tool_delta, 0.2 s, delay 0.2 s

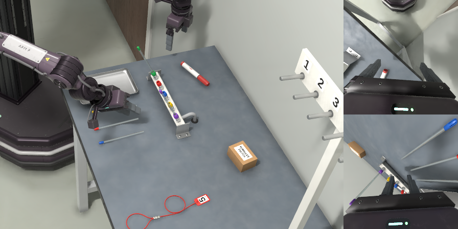R -3 1330 1195, 67 69 26, -74 59 34, 34. L 142 1346 1576, 0 100 0, 47 0 88, 110. Camera 1409, 7 74 67, 100 -9 0

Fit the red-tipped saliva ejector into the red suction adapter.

R498517507494506551500 L500500500500500500500
